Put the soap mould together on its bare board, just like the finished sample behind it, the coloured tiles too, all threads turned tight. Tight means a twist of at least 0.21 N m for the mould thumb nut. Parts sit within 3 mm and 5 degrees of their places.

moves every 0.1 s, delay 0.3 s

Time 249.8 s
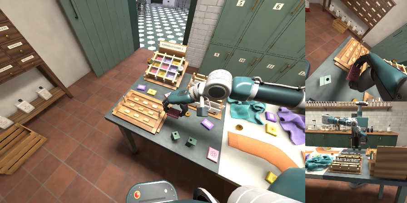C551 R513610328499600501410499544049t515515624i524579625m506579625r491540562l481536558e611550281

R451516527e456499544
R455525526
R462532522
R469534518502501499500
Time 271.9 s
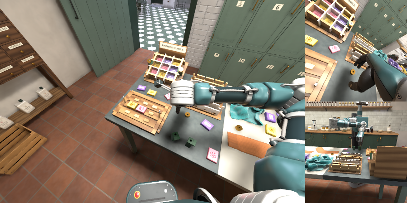C551 R537617332500600502563498578052t514513624i523580625m506580625r490540566l479539560e603561292

R547520485500509499500
R541519487500508499500
R529517490500506499500
R517514494
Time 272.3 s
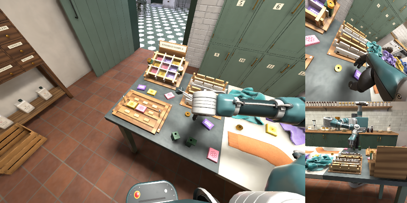C551 R560625326501600502573498568052t515513624i523580625m506580625r490540566l479539560e615560274

R507509497500502500500
hold
R500501499
hold
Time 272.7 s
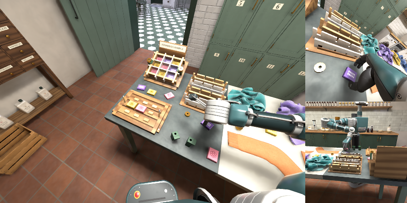C551 R569631324502600501577498564052t515513624i523580625m506580625r490540566l479539560e618561266

hold
hold
hold
R500505500500499500500
